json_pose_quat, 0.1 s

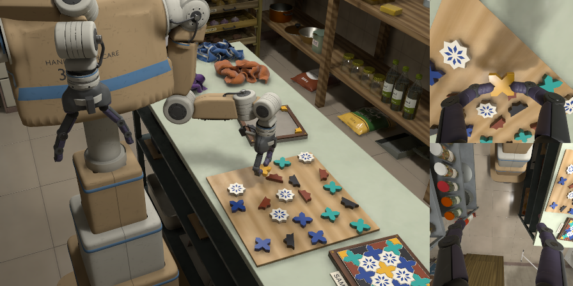R 401 -84 1239, 0 0 -100, 0 100 0, 126, tips 0 -74 146, 0 74 147. L 193 449 851, 1 -1 -100, -61 79 -1, 27, tips 0 23 130, 0 -20 131. Base. Camera 1271 -207 1843, -74 34 -58, 41 91 0
{"right": {"position": [0.401, -0.084, 1.239], "rotation": [0.001, 0.000, -1.000, 0.001], "gripper": 0.126, "thumb": [0.000, -0.074, 0.146], "index": [0.000, 0.074, 0.147]}, "left": {"position": [0.193, 0.449, 0.851], "rotation": [0.002, -0.323, 0.946, -0.003], "gripper": 0.027, "thumb": [0.000, 0.023, 0.130], "index": [0.000, -0.020, 0.131]}, "base": [0.000, 0.000, 0.000]}

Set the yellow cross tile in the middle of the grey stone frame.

{"right": {"position": [0.401, -0.083, 1.239]}, "left": {"position": [0.167, 0.495, 0.861], "rotation": [-0.001, -0.321, 0.947, 0.000], "gripper": 0.012, "thumb": [0.000, 0.020, 0.129], "index": [0.000, -0.014, 0.128]}}
